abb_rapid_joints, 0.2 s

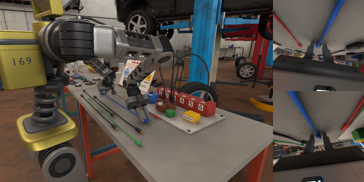R joints 86 8 -126 91 90 -98 7, 349 -162 16, -14 -70 -71, 98 -20 0, 27. L joints 85 42 -125 99 53 -92 -28, 428 362 16, 11 70 -70, -99 15 -1, 27. Torso joints 474. Base. Camera -126 -638 355, 64 72 -28, 75 -67 -1
T_ROB_R: MoveAbsJ [86.0,7.6,-126.2,91.1,90.0,-98.3,6.8], vmax, fine, tool0;
T_ROB_R: g_MoveTo 26.7;
T_ROB_L: MoveAbsJ [85.4,41.8,-125.2,99.0,53.4,-91.9,-28.3], vmax, fine, tool0;
T_ROB_L: g_MoveTo 26.7;
Set_torso [474.4];
Set_base [0.0,0.0,0.0];

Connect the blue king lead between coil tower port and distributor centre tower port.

T_ROB_R: MoveAbsJ [85.9,7.6,-126.3,91.0,89.8,-98.1,6.8], vmax, fine, tool0;
T_ROB_R: g_MoveTo 26.8;
T_ROB_L: MoveAbsJ [85.2,41.8,-125.3,98.8,53.3,-91.5,-28.4], vmax, fine, tool0;
